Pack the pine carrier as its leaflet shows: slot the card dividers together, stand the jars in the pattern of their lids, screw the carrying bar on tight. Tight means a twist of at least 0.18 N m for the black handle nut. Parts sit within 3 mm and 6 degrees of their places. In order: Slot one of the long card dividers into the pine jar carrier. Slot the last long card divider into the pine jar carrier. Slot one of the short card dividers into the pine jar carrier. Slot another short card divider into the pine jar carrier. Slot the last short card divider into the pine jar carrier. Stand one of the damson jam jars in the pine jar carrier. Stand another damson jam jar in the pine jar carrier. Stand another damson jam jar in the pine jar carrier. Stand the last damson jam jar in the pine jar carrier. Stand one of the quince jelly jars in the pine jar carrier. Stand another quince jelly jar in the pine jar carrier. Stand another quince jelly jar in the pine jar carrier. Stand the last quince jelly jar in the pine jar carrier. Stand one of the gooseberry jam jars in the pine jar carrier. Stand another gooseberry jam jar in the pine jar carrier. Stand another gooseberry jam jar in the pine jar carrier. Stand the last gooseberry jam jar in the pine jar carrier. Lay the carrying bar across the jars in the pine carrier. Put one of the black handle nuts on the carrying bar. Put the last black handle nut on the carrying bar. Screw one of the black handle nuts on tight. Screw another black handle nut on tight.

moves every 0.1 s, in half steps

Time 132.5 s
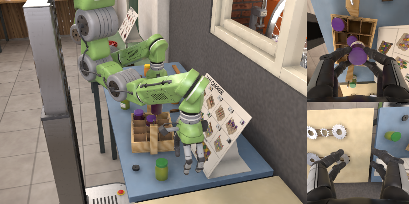C529 R524651430500600500476500597066t518459647i518541647m482541647r482459647e473612483 L500663550500600501599500512027t519521646i518478646m482479646r482521646e441628592

L472510440t499485494i501523491m501522492r501478491
L480518459498504499500
L487524476498502499500
L493516492
hold
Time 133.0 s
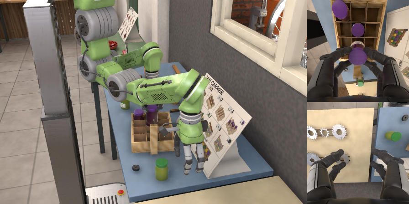C529 R524651430500600500476500597066t518459647i518541647m482541647r482459647e473612483 L495668540500600500600500507027t519521646i518478646m482479646r482521646e441631589

Li501523491m501522491r501478491
Li501523491m501522491r501478491
Li501523491m501522492r501478491
Li501523491m501522492r501478491
L497504501i501523491m501522492r501478491
L497514501i501523491m501522491r501478491
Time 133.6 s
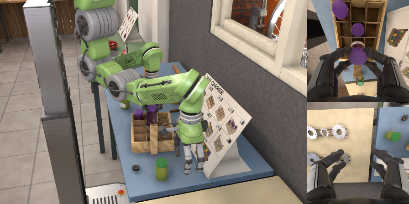C529 R524651430500600500476500597066t518459647i518541647m482541647r482459647e473612483 L495668540500600500600500507027t519521646i518478646m482479646r482521646e441632589

L499528502i501523491m501522491r501478491
L497542501i501523491m501522491r501478491e495518506
L497550501498500499500i501523491m501522492r501478491
L497552501i501523491m501522492r501478491
L497546501i501523491m501522492r501478491
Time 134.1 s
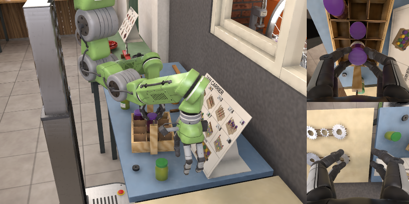C529 R524651430500600500476500597066t518459647i518541647m482541647r482459647e473612483 L495680540500600500600500507027t519521646i518478646m482479646r482521646e440637590

L497542501i501523491m501522491r501478491
L496536503i501523491m501522491r501478491
L497528501i502523491m502522491r501478491
L497520501i502523491m502522492r502478491
L497512501i502523491m502522492r502478491
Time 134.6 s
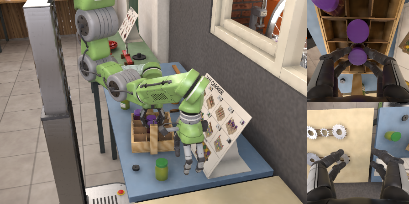C529 R524651430500600500476500597066t518459647i518541647m482541647r482459647e473612483 L495689540500600500600500507027t519521646i518478646m482479646r482521646e439641591

L499506502i502523491m502522492r502478491
Li502523491m502522491r502478491
Li502523491m502522491r502478491
Li502523491m502522491r502478491
Li502523491m502522491r502478491
L496500503t499492497i501512496m501511496r501489496
L496498503t499500500i500501500m500501500r500499500
Lt500501500i500499500m500499500r500501500
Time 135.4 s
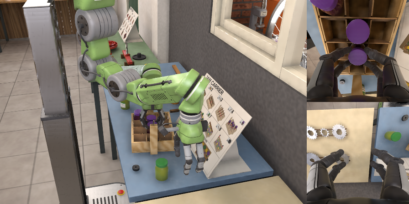C529 R524651430500600500476500597066t518459647i518541647m482541647r482459647e473612483 L495690540500600499600500507030t518522646i518477646m482477646r482522646e439641591

Lt500501500i500499500m500499500r500501500
Lt500501500i500498500m500499500r500502500
Lt500502500i500498500m500498500r500502500
L497486501t500510500i500491500m500491500r500509500
L499462502t500516500i500486500m500483500r500514500
L501444507t500515500i500486500r500515500
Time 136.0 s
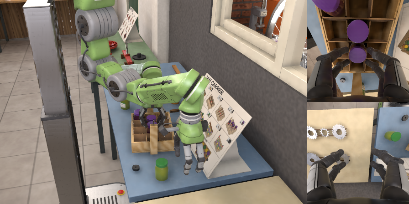C529 R524651430500600500476500597066t518459647i518541647m482541647r482459647e473612483 L495686540500600499600500507048t519532646i518468646m482468646r482531646e439640591

L504440515
L512448530502504501500
L524462552502512501500m500499500
L537474571500520500500
L546478589500526500500
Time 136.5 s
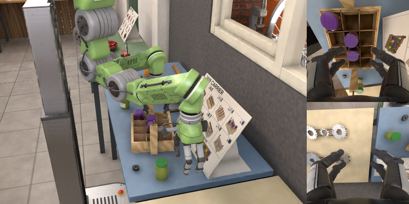C529 R524651430500600500476500597066t518459647i518541647m482541647r482459647e473612483 L501674551500600499600500499066t519541646i518459646m482459646r482541646e440635593

L550482598502528501500
L550488602502530501500
L553492601503530499500
L553492601503528499500
L556492600501528498500
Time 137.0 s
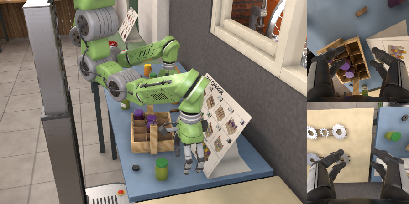C529 R524651430500600500476500597066t518459647i518541647m482541647r482459647e473612483 L516671577499600499596501472066t519541646i518459646m482459646r482541646e445630598

L559496598501528498500
L567502590501526498500
L578510578501524498500
L588518565503524499500
L595524551504522497500
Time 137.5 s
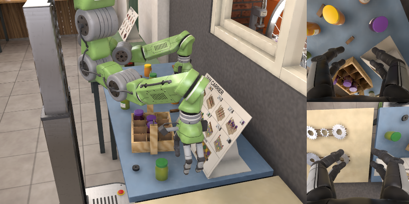C529 R524651430500600500476500597066t518459647i518541647m482541647r482459647e473612483 L536673600498600499587501450066t519541646i518459646m482459646r482541646e461625602

L597530538502518496500
L592534527500512496500
L572536517500506496500
L543538508
L519530502
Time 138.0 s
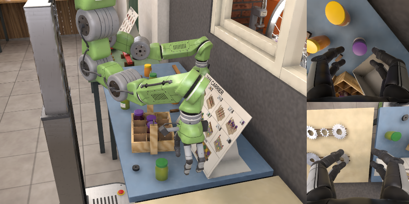C529 R524651430500600500476500597066t518459647i518541647m482541647r482459647e472612483 L557683606498600500581502441066t519541646i518459646m482459646r482541646e480620605

L504514500
hold
hold
hold
L499514502t500494500i500506500m500506500r500494500
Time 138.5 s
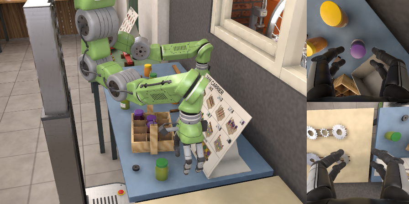C529 R524651430500600500476500597066t518459647i518541647m482541647r482459647e472612483 L558685606500600500581500442066t519541646i518459646m482459646r482541646e481621605

L499528502t500489500i500511500m500511500r500489500
L499532502t500488500i500512500m500512500r500488500
L499528502t500488500i500512500m500512500r500488500
L497518501t500489500i500512500m500512500r500489500
L497506501t500497499i500505499m500505499r500495499
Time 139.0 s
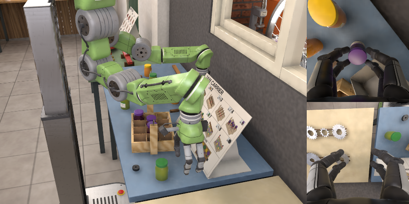C529 R524651430500600500476500597066t518459647i518541647m482541647r482459647e472612483 L558692606499600500581501442034t519525646i518474646m482474646r482525646e481622605

Lt500489497i500517495m500517495r500483495
L497500501t500481493i500529488m500528489r500473489
Lt500477491i500532485m500531486r500469486
Lt500484494i500525490m500523491r500477491
L497494501t499485494i500523491m500520492r500478492
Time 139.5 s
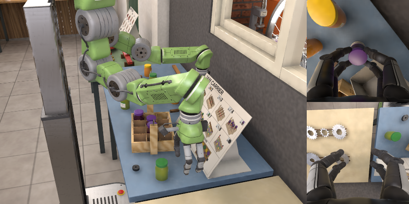C529 R524651430500600500476500597066t518459647i518541647m482541647r482459647e472612483 L558692606500600500581500442027t519521645i518478645m482480645r482521645e481622605

L497486501t499486495i500522492m500519493r500480493
L499474502i500522491r500479491
L497468501t499484493i500525490m500522491r500476490
L497468501t499486495i500521492m500518493r500480492
L497472501t499484494i500524491m500521492r500477491
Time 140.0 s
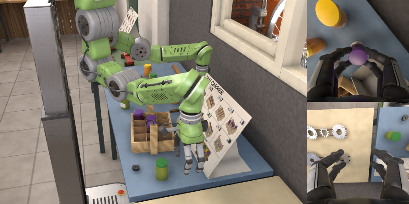C529 R524651430500600500476500597066t518459647i518541647m482541647r482459647e472612483 L558687606500600500581500442027t519521646i518478646m482479645r482521645e481621605

L497482501t499482493i500527489m500524490r500475489
Lt499481492i500528488m500525489r500473488
Lt499482492
Li500527488r500474489
hold
hold
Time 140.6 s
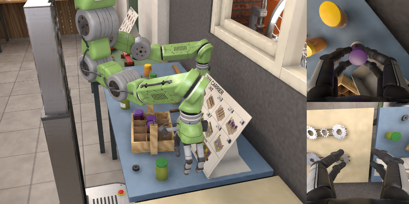C529 R524651430500600500476500597066t518459647i518541647m482541647r482459647e472612483 L558685606500600500581500442027t519521645i518478646m482479645r482521645e481621605

L491474500
L480450499500502500500
L461442494500506500500
L440446486500510500500
L424450474500518500500
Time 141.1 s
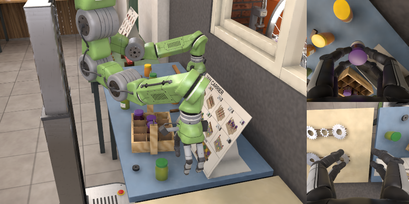C529 R524651430500600500476500597066t518459647i518541647m482541647r482459647e472612483 L549673604501600500578500437027t519521645i518478646m482479645r482521645e473622604

L414452458499524502500
L415458441499528502500
L423466429501528503500
L436476416501530503500
L448482406498530504500
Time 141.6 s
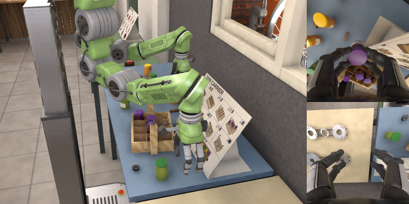C529 R524651430500600500476500597066t518459647i518541647m482541647r482459647e473612483 L529664586501600501559500419027t519521645i518478646m482479645r482521645e456622599

L458486399498530504500
L463490398499532502500
L464492396499532502500
L467492395499530502500
L469492394498530499500
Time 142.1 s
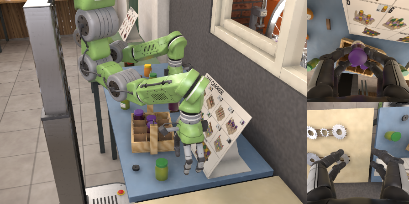C529 R524651430500600500476500597066t518459647i518541647m482541647r482459647e473612483 L520662558500600501534501406027t519521645i518478646m482479645r482521645e453620591

L468496396498532499500
L468498396497532501500
L469502398497530501500
L476506413498524499500
L480512432498514499500
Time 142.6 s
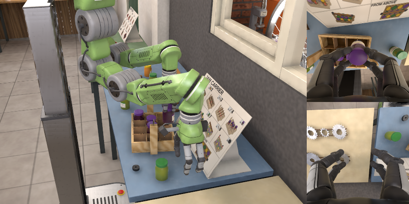C529 R524651430500600500476500597066t518459647i518541647m482541647r482459647e472612483 L513663531500600501509501400027t519521645i518478646m482479645r482521645e455619580

L485520457498506499500
L490526480
L495518493
hold
hold
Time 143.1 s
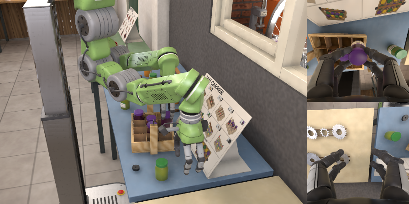C529 R524651430500600500476500597066t518459647i518541647m482541647r482459647e472612483 L511668527500600500507500400027t519521645i518478646m482479645r482521645e455622577

hold
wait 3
L498498504
hold
hold
hold
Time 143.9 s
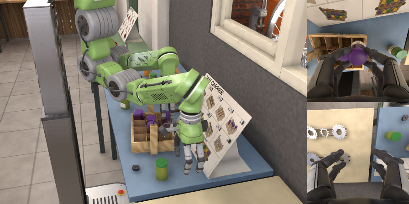C529 R524651430500600500476500597066t518459647i518541647m482541647r482459647e472612483 L511668527500600500507500400027t519521645i518478646m482479645r482521645e455622577

L496508500
L493520501
L495536502
L497548501
L497552501
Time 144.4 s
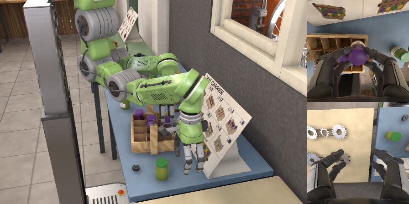C529 R524651430500600500476500597066t518459647i518541647m482541647r482459647e472612483 L511676527500600500507500400027t519521645i518478646m482479645r482521645e454625578

L497548501
L496544503
L498540504
L497532501
L497524501
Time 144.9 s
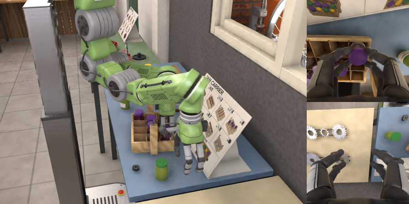C529 R524651430500600500476500597066t518459647i518541647m482541647r482459647e472612483 L511688527500600500507500400027t519521645i518478646m482479645r482521645e453629578

L497516501
L497508501
L497502501
hold
Lt499482493i501528488m501525489r501474488
hold
L498502504t499486495i501522492m501519493r501480492
Lt500495499i500508498m500507498r500493498
L496500503t500501500i500499500m500499500r500501500
Lt500501500i500499500m500499500r500501500
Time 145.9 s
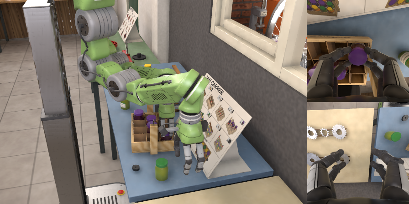C529 R524651430500600500476500597066t518459647i518541647m482541647r482459647e473612483 L511690527500600500507500400030t519523646i518477646m482478646r482523645e453630578

Lt500501500i500499500m500498500r500501500
Lt500502500i500498500m500498500r500501500
L499496502t500506500i500494500m500494500r500506500
L497476501t499514500i500487500m500486501r500514501
L499452502t499517501i500485501m500484501r500519501
L501442512t499511501r500513501
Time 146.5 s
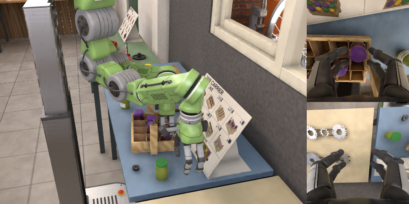C529 R524651430500600500476500597066t518459647i518541647m482541647r482459647e473612483 L511685527500600500507500400055t518537646i518465646m482466646r482535646e453629578

L507444523i500494500r500506500
L512456544
L520466565501498503500
L523476589501496503500
L525482603500494500500
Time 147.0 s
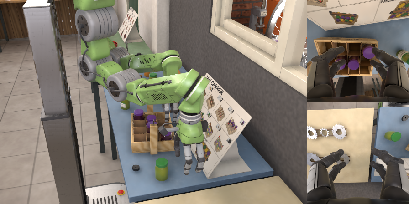C529 R524651430500600500476500597066t518459647i518541647m482541647r482459647e473612483 L515675541500600500509500400066t518541647i518459646m482460647r482541647e453626584

L526488611501494498500
L526490611502494501500
L525492610502496501500
L526494611503496499500
L526496611503494499500
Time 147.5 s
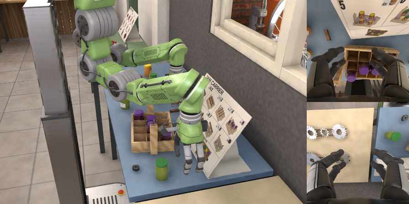C529 R524651430500600500476500597066t518459647i518541647m482541647r482459647e473612483 L523672570500600499514499401066t518541647i518459646m482460647r482541647e452625595

L528498611502494501500
L532500609502494501500
L537500607503496499500
L543504603503496499500
L549508600501494498500
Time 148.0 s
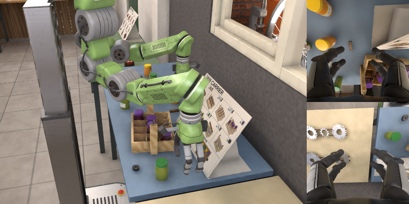C529 R524651430500600500476500597066t518459647i518541647m482541647r482459647e473612483 L533672599499600500518500402066t518541647i518459646m482460647r482541647e458623602

L556512596501494498500
L559514593501496498500
L562516592501496498500
L564520589501494498500
L559524580
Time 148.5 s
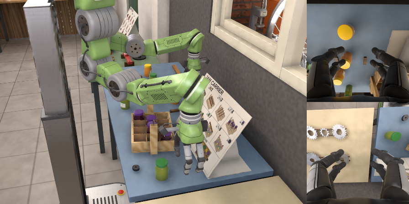C529 R524651430500600500476500597066t518459647i518541647m482541647r482459647e473612483 L550677623499600499523500403066t518541647i518459646m482460647r482541647e475618611

L549526568502498496500
L532530544
L517532524
L505522507
hold
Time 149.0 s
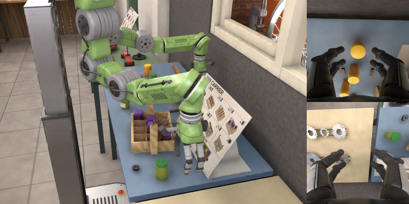C529 R524651430500600500476500597066t518459647i518541647m482541647r482459647e472612483 L558685634499600500524500403066t518541647i518459646m482460647r482541647e483615617

hold
L497498501
L497502501t500497500i500503500m500503500r500497500
L496514503t500492500i500508500m500508500r500492500
L496526503t500488500i500512500m500512500r500488500
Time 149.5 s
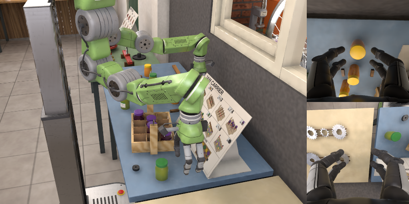C529 R524651430500600500476500597066t518459647i518541647m482541647r482459647e472612483 L558686634500600500524500403060t518538647i518462646m482462647r482539647e483616617

L496528503t500488500i500512500m500512500r500488500
L497526501t500487500i500512500m500512500r500488500
L497518501t500494500i500510500m500507500r500489500
L497508501t500497500i500505500m500505500r500495500
L497504501t500498499i500501500m500501500
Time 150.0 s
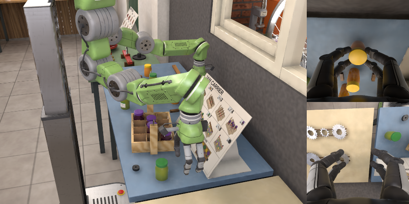C529 R524651430500600500476500597066t518459647i518541647m482541647r482459647e472612483 L558692634500600500524500403032t518524647i518477647m482476647r482523647e484617617

Lt500490497i500511497m500512497r500490497
Lt500483494i500522492m500522492r500479492
Lt500479492i500527489m500527489r500473489
L497494501t500481493i500525490m500525490r500476490
L496488500t500483494i500523491m500523491r500478492
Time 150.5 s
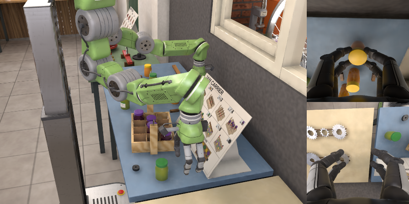C529 R524651430500600500476500597066t518459647i518541647m482541647r482459647e472612483 L558692634500600500524500403027t519521646i518478646m482478646r482521646e484617617

L497476501t500487495i500518493m500518493r500483494
L497468501t500489497i500515495m500515495r500487496
L497466501t500490497i500514495m500514495
L497472501t499488496i500516494m500516494r500485495
L499482502i500518494m500517494r500483494
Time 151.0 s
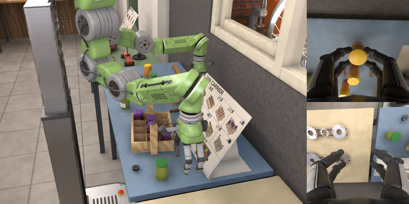C529 R524651430500600500476500597066t518459647i518541647m482541647r482459647e472612483 L558685634500600500524500403028t519522647i518478646m482478646r482521646e483616617

Lt499487495m500518493
Lm500517494
Li500517494r500484494
L496492500
L493474497
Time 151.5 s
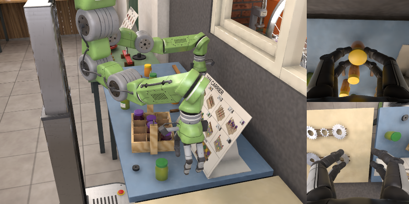C529 R524651430500600500476500597066t518459647i518541647m482541647r482459647e472612483 L558684634500600500524500403027t519522646i518478646m482478646r482521646e483616617

L490458488
L482454473
L471458459
L458464440499504502500i500518493m500518493r501483493
L450468425499506502500
